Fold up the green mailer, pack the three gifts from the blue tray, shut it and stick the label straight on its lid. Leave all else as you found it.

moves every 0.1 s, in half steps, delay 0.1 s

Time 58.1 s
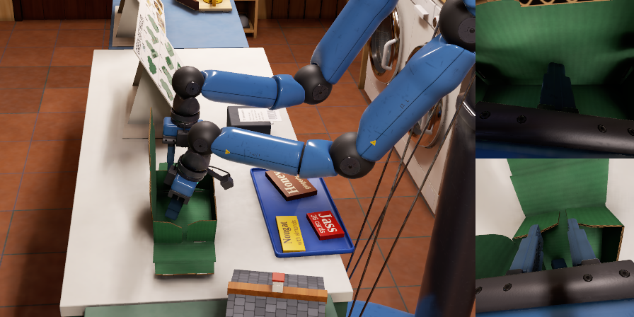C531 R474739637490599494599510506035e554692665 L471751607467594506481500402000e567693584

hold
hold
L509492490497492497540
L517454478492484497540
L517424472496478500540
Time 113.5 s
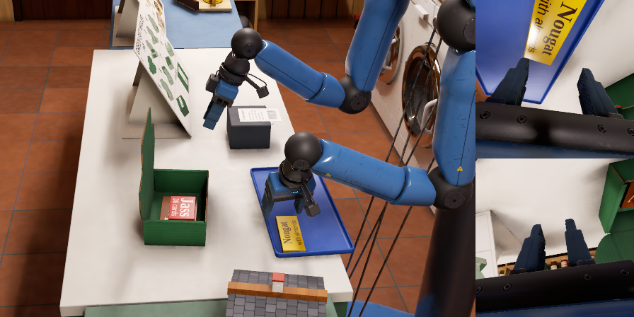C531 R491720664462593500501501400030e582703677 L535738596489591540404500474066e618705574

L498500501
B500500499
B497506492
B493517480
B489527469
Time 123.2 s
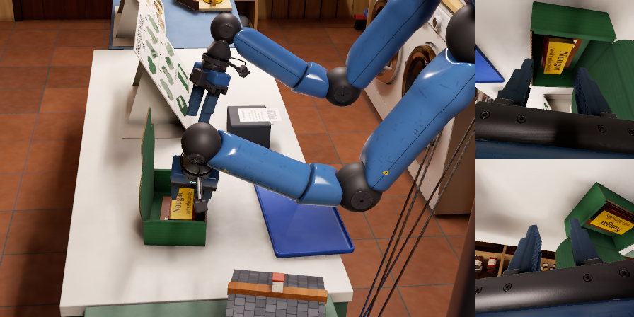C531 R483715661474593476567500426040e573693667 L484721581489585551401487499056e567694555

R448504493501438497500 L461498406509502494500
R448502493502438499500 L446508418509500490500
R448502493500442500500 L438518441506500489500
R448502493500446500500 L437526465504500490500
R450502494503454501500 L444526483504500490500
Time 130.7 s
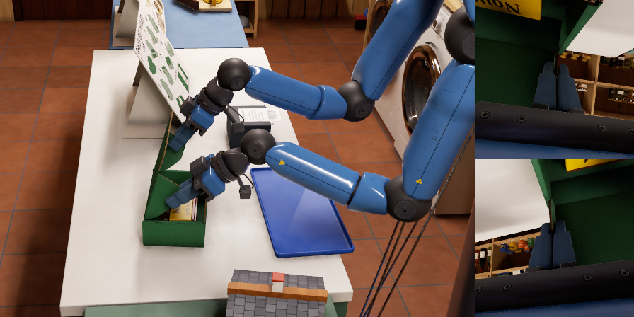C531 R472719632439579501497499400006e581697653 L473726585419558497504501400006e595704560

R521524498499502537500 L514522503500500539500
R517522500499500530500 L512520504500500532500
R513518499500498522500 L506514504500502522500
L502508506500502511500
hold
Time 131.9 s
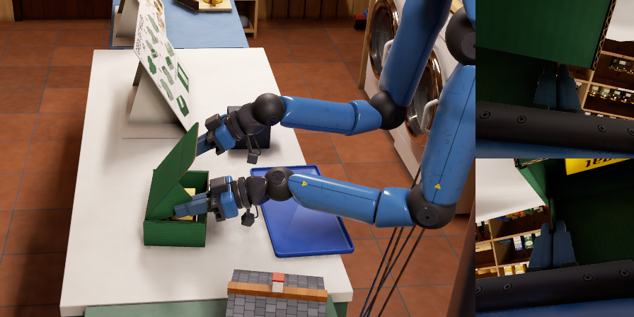C531 R477724632416555502496497400012e601703657 L476731585404529496505503400006e605705557

R500502500501500497528
hold
hold
R509492501
R529478497
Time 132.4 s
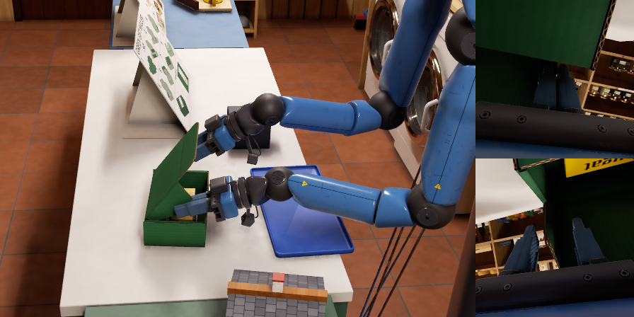C531 R477724632417556502496498400047e601703657 L476731585404529496505503400006e605705557

R540470508502498495500
R532470537507494486500
R518470555517484478500
R506466558528472472500
R499462548536462471500
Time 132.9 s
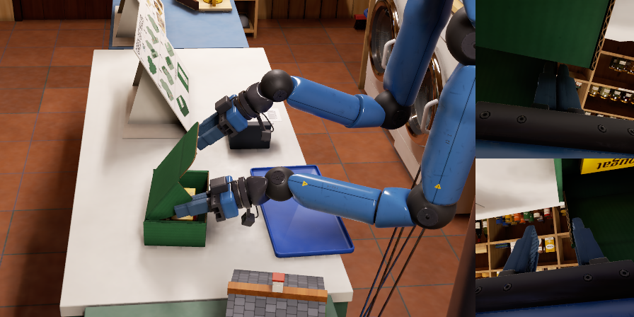C531 R485716640424565501505507400047e604704659 L476731585404529496505503400006e605705557

R497458529542454475500 L500502500
R496456510545450478500
R492454497545446478500
R489456483544444480500
R484458470541442484500
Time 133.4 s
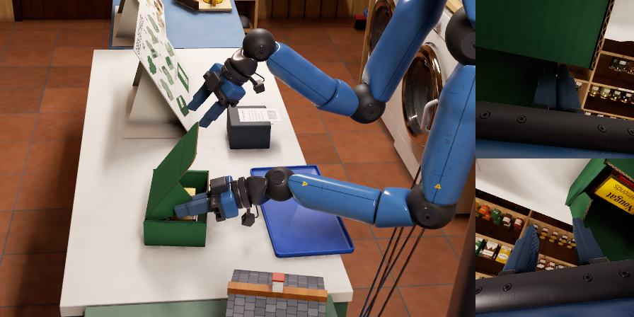C531 R484704644442581499553538424047e587699657 L476731585404529496505503400006e605705557

R479458457540440486500
R477458447540438486500
R479468435533444485500
R478480416525456486500
R478490407518466486500
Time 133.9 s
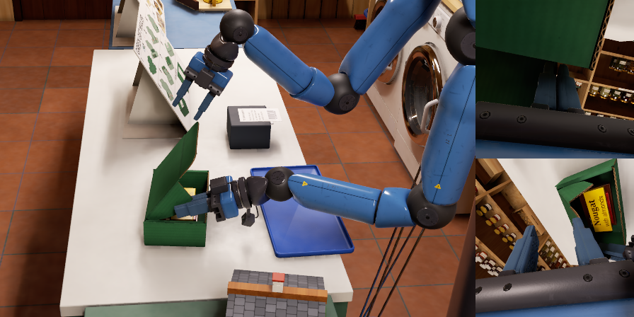C531 R478694629454589500587545480047e569689649 L476731585404529496505503400006e605705557

R485500407512474487500
R494510421506484489500
R507520446503492490500
R516530470501498491500
R525536488499500487500
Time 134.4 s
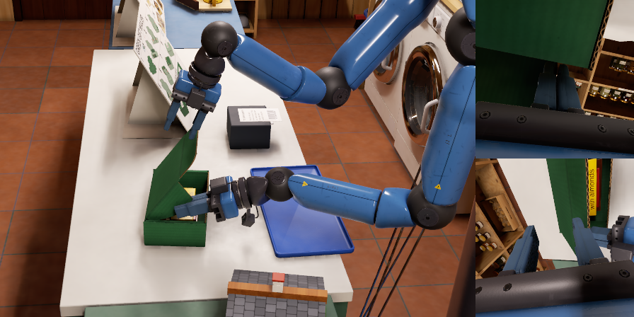C531 R477697608465594501594535500047e561680637 L476731585404529496505503400006e605705557

R526542496499500486500
R519548499498500484500
R509554501500500483500
R498554501500500485500
R487552501500500485500
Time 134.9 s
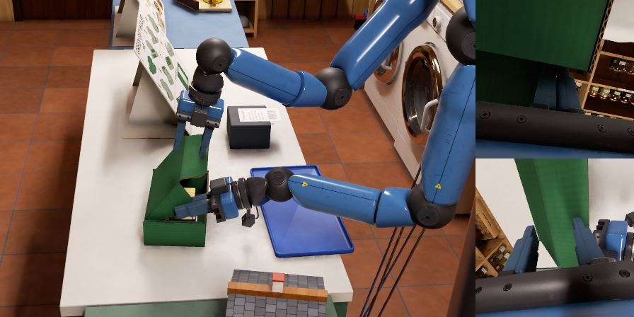C531 R482708607479598501598521500047e562681637 L476732585405530496505503400006e605705557

R479546502500502483500
R477534503499502486500
hold
hold
R498502501
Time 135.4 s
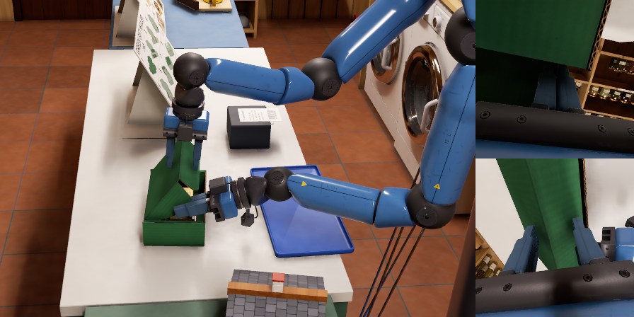C531 R478717607492600500600508500047e555675637 L475732585405530496505503400006e605705557

hold
R498502501501500502484
hold
hold
hold
hold
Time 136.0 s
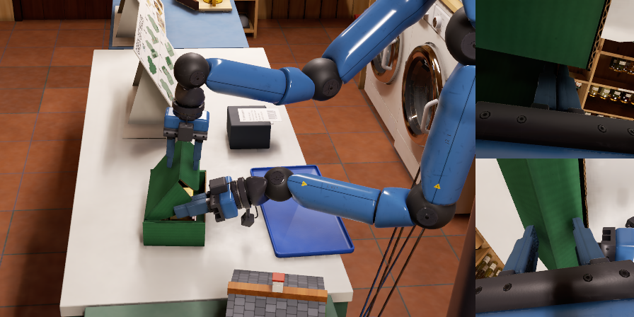C531 R478717607492600501600508500044e555675637 L476732585405529496505503400006e605705557

hold
R502502499500500500497
hold
R502502499499500503500
R502502499500500511500
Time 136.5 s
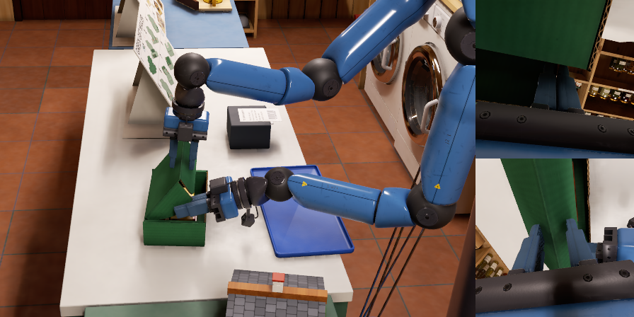C531 R478717607491600501600509500032e556675637 L476732585405529496505503400006e605705557

R502502499501500513500
hold
hold
hold
R500502500498502501503 L500500500500500500524
hold
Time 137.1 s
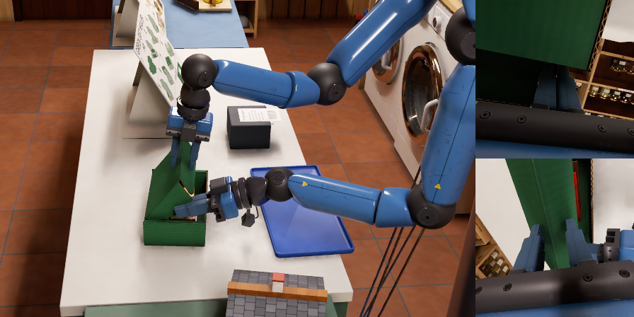C531 R478717607485599501599515500031e558678637 L476732585405529496505503400006e605705557

R500502500500500500500
L500500500
hold
hold
L512496502
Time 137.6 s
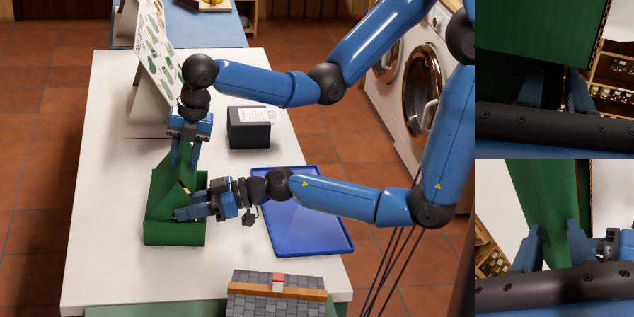C531 R478716607485599501599515500034e558678637 L476732585404529496505503400030e605705557

L539488502
L559482496
L559480487
R504510500500500511500 L545480472
R515524500500500528500 L524482452
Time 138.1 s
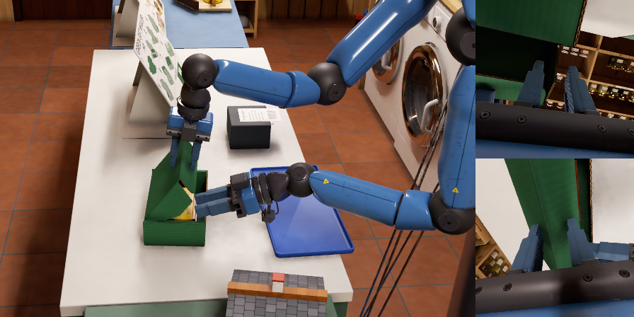C531 R478716607484599501599516500034e558678637 L488727583405530496505503400030e615705553

R522534502499502541500 L510484438
R524538501501502545500 L506486433
R520540501501500545500 L503488447
R518542502499500546500 L500494474
R514540503500500543500
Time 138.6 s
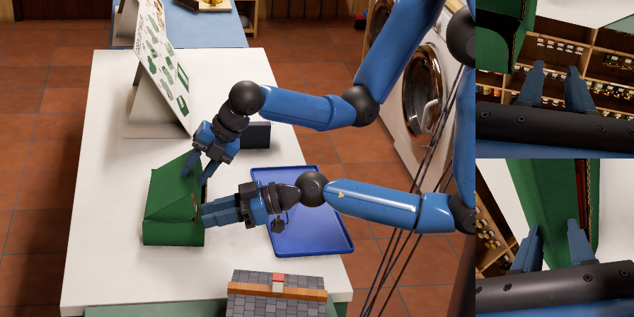C531 R484725607448585501585552500035e580694643 L491724568405530496505503400030e624704552

R512538502499500537500
R510528503
R507514502501500487500
R507502502501500463500 L499500498
R506498500500500457500
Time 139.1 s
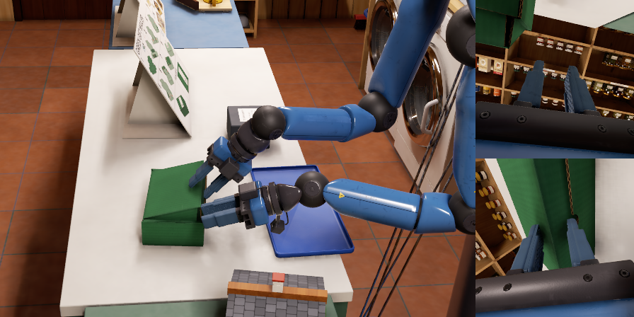C531 R487732607438579501579562500034e592700647 L491723568404529496505503400030e625704552

R506500500499500455500
R506502500499500455500
R504508500499500455500
R504514500499500455500
R504518500501500459500
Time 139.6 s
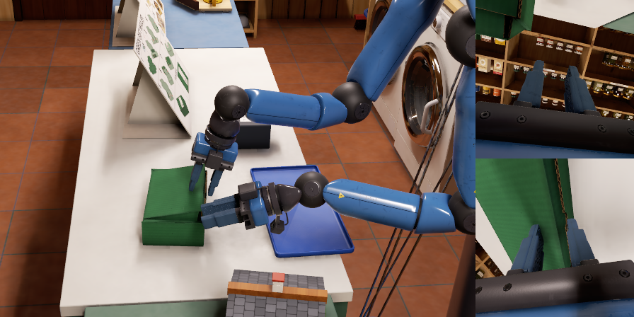C531 R489733607477597500597523500034e575691642 L491724568404529496505503400030e625704552

R503522501501500465500
R503520501500500474500
hold
R501490502
R500464500
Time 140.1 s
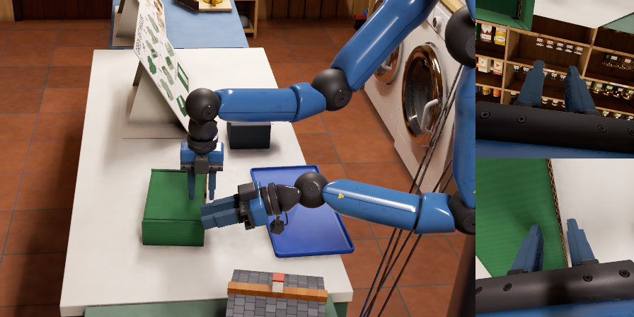C531 R489737607500600501600500500034e563682639 L491724568405530496505503400030e625704552

R506446509497506503500
R517450528494514511500
R531466552491526514500
R542482574485540512500
R546494585480550510500
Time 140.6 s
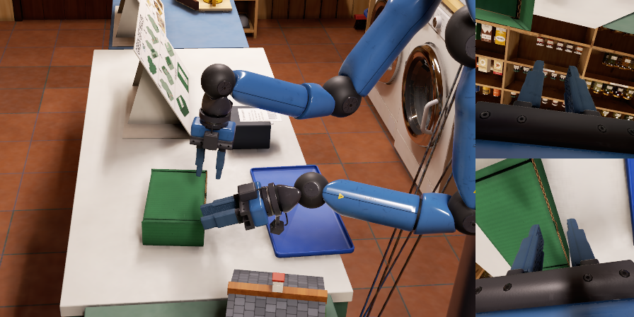C531 R495725618490599494598508480034e573691647 L491724568405529496505503400030e625704552

R547498587477556507500
R544498584473558502500
R542498580470556499500
R539498577466554496500
R538496573464552495500
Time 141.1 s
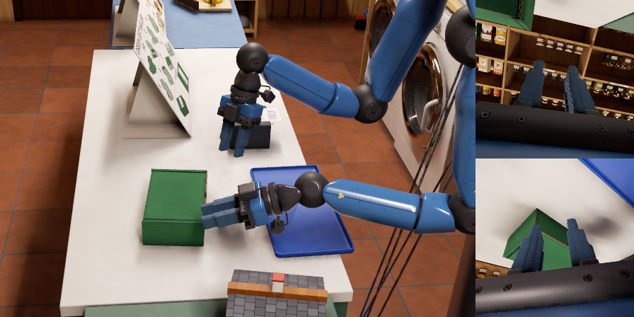C531 R507725639481595477576500435034e589700659 L491724568405529496505503400030e625704552

R535496572463550493500
R534496570460548492500
R535494568460546492500
R535492568460546492500
R535492568458546493500
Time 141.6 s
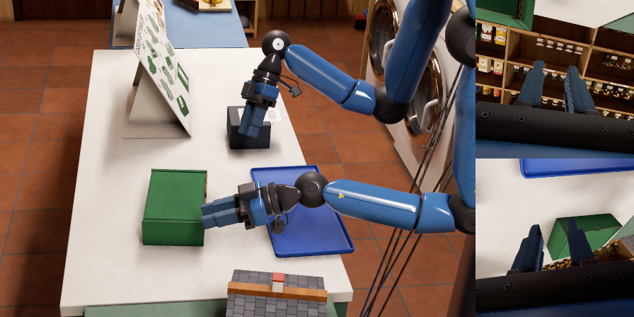C531 R517723658470584454538466414034e604704666 L491724568405529496505503400030e625704552

R533492567458546491500
R534490568458546491500
R534490570458546493500
R537492571460546492500
R538492573460548492500
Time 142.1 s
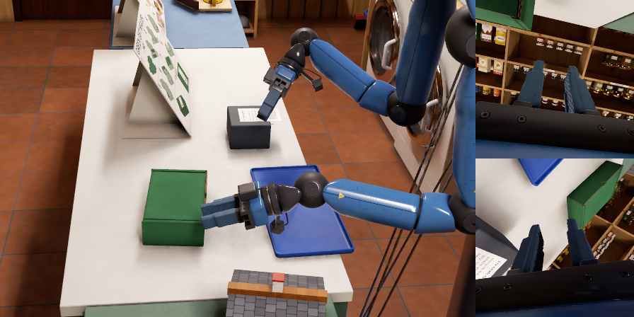C531 R528720680449562440493428431034e616705665 L491724568405529496505503400030e625704552

R538494575462548491500
R542496578464550491500
R549500580464550491500
R553506580465550488500
R553520574468546485500
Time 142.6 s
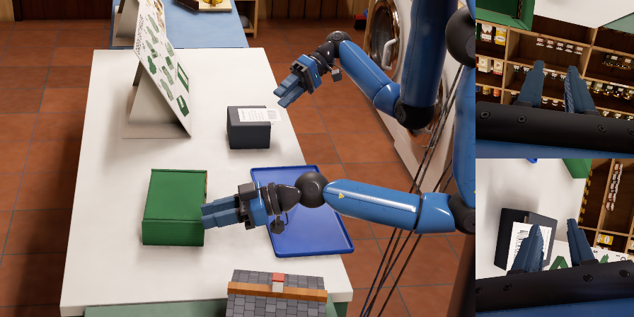C531 R539719700428548449464412468034e619705661 L491724568405529496505503400030e625704552

R543536560472538483500
R529538540480524487500
R511522517491510493500
R501506504
hold
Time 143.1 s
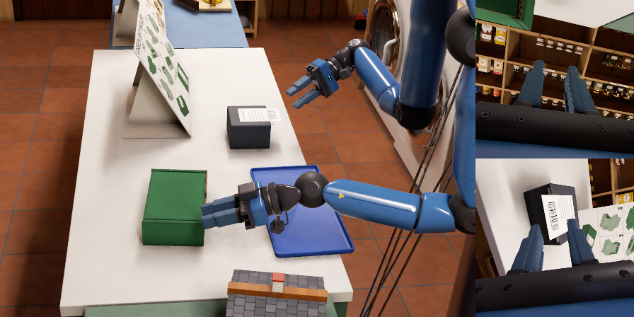C531 R547726711422546459451413496034e619705660 L491724568405529496505503400030e625704552

hold
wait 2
L500500500
L500502500
hold
hold
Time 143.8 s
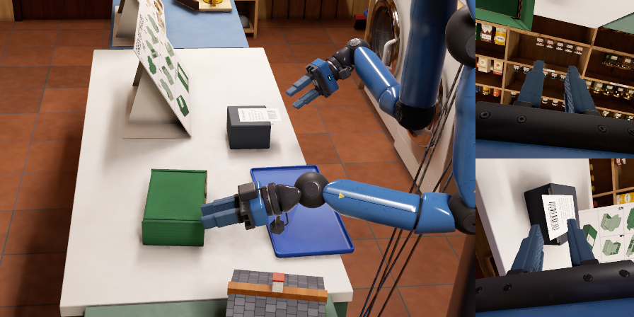C531 R547726711422547459450413495034e619705660 L491724568405529496505503400030e625704552

R484512493500502500496
R469524487
R468522485
R474516489
R479514489
